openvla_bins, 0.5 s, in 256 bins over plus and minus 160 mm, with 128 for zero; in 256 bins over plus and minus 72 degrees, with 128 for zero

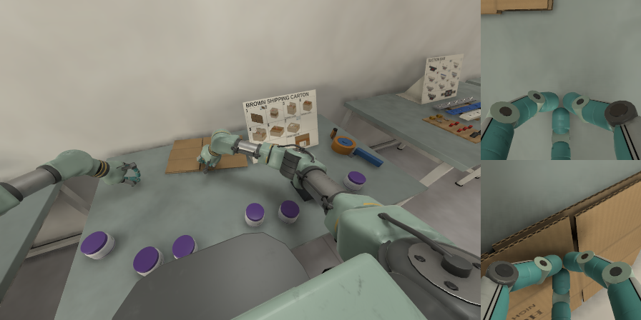R -174 6 800, -45 32 84, -62 -78 -4, 4, tips 0 -8 144, 9 6 147, -9 6 147. L -461 79 707, 17 29 94, 67 67 -33, 6, tips 0 11 146, 9 -6 147, -9 -5 147. Base. Head -20 44. Camera 593, 0 -71 -70

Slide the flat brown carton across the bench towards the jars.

128 128 128 128 128 128 27 128 124 130 128 128 128 128 128 128 129 127 129 128 128 128 11 128 128 128 128 128 128 128 128 128 128 128 128 128 128
